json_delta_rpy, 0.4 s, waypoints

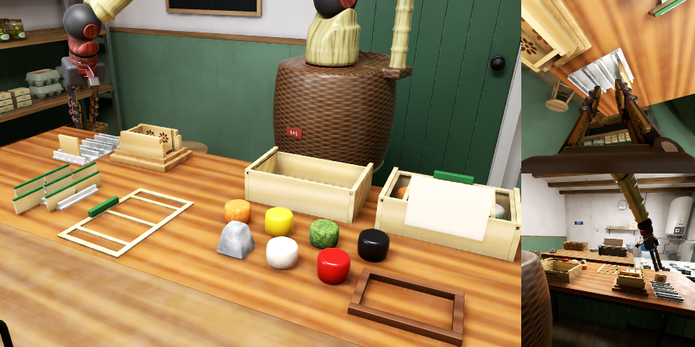R 679 -348 124, -7 -41 -91, 99 -15 -1, 30. Base. Camera 1177 797 472, -66 -63 -41, -69 72 0

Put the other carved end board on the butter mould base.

{"arm": {"position": {"x": 41.2, "y": -27.9, "z": -3.8}, "rotation": {"roll": -0.2, "pitch": 0.1, "yaw": 25.9}}}
